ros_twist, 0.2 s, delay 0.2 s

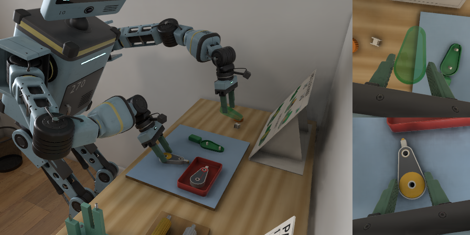R 527 -153 834, 56 0 -83, 1 -100 0, 46. L 704 109 935, 20 -6 -98, -30 -95 0, 55. Base. Camera 813 -948 1419, -27 85 -46, 95 31 2

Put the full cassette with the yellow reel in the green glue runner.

right_twist: {linear: {x: 0.001, y: 0.001, z: 0.083}, angular: {x: 0.00, y: 0.00, z: 0.00}}
right_gripper: {position: 0.032}
left_twist: {linear: {x: 0.000, y: 0.000, z: 0.000}, angular: {x: 0.00, y: 0.00, z: 0.00}}
left_gripper: {position: 0.040}
cmd_vel: {linear: {x: 0.000, y: 0.000}, angular: {z: 0.00}}
